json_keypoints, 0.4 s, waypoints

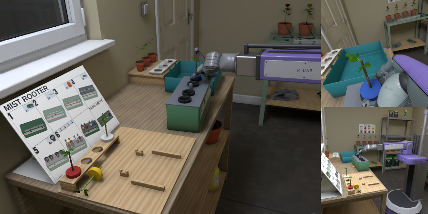R 694 -233 150, 71 -25 -65, -34 -94 -1, 21, tips 14 18 122, 15 75 123, 7 32 70, -8 29 64, -17 31 56. Camera 338 1007 616, 37 -82 -44, -92 -39 -5
{"arm": {"points": [608.6, -203.1, 228.0, 701.2, -214.1, 149.9, 687.3, -252.4, 149.3], "thumb": [14.3, 17.7, 121.7], "index": [14.8, 74.9, 123.0], "middle": [6.6, 32.1, 69.9], "ring": [-7.9, 28.9, 64.3], "little": [-17.2, 31.0, 56.5]}}

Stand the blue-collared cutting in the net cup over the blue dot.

{"arm": {"points": [608.5, -203.0, 227.1, 701.6, -212.8, 149.0, 686.8, -253.4, 148.4], "thumb": [14.4, 16.1, 121.8], "index": [14.7, 76.2, 122.9], "middle": [6.6, 32.1, 70.3], "ring": [-8.8, 28.9, 64.3], "little": [-17.1, 31.0, 56.8]}}
